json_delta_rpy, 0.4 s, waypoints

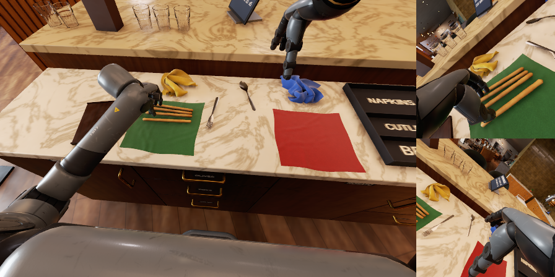R 504 -136 317, 0 0 -100, 100 0 0, 96, tips 17 -13 122, 29 106 123, 6 107 125, -18 107 121. L 564 246 64, 1 0 -100, -100 2 -1, 40, tips 17 -19 124, 26 -75 125, 6 -75 125, -15 -75 121. Base. Head 5 56. Camera 121 6 529, 56 5 -83, 8 -100 0

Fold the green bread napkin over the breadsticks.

{"right": {"position": {"x": 0.1, "y": 0.2, "z": 0.0}}, "left": {"position": {"x": 36.4, "y": 58.9, "z": 7.1}, "rotation": {"roll": -0.2, "pitch": 0.0, "yaw": 1.7}, "thumb": {"thumb_x": 0.0, "thumb_y": -0.4, "thumb_z": 0.0}, "index": {"index_x": 0.1, "index_y": 0.2, "index_z": 0.4}, "middle": {"middle_x": 0.0, "middle_y": 0.1, "middle_z": 0.0}, "ring": {"ring_x": -0.3, "ring_y": -0.1, "ring_z": 0.0}}, "base": {"forward": -0.1, "left": 0.0, "turn_left": 0.0}}
